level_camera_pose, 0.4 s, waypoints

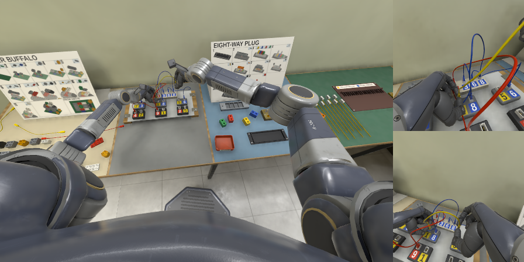R -105 483 542, -50 87 3, -9 -8 99, 1, tips 18 34 106, 20 54 108, 7 45 62, -10 43 56, -22 42 51. L -228 601 558, 52 84 15, 15 8 -99, 1, tips 18 -34 107, 19 -55 108, 7 -45 63, -10 -43 56, -22 -42 51. Base. Camera 664, 0 87 49, 100 0 0
R474621385450587503491492599001t500500500i500500500m500500500r500500500l500500500 L443650389552584515515508401001t500500500i500500500m500500500r500500500l500500500 B500500500

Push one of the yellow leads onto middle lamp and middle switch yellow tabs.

R474621385450587503491492599000t501508496i501491494r500499500 L443652389552584515515508402000t501492497i502508494m500500501r500501500l501501501
